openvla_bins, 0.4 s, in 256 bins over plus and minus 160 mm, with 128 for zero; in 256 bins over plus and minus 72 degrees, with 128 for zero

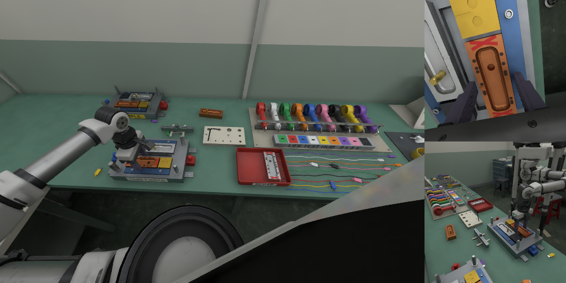R -278 76 608, 0 62 79, -5 79 -62, 56. Base. Head -22 52. Camera 586, 0 -62 -79

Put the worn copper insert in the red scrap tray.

128 128 128 128 128 128 37 128 128 128 128 128
